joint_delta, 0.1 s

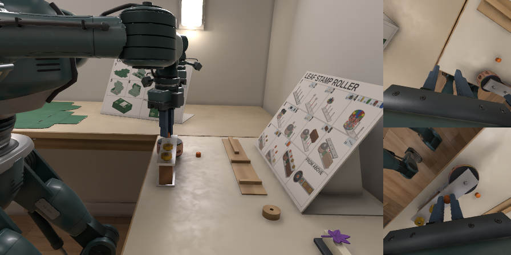R joints 91 4 -96 95 -90 84 122, 378 67 97, 1 -1 -100, 51 86 0, 15. L joints 107 69 -109 116 -86 84 -122, 401 310 130, 1 -1 -100, 21 -98 1, 36. Torso joints 337. Base. Camera 410 -676 328, 5 96 -28, 100 -4 3

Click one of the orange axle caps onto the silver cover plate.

R499505499498499499493485 B500500500
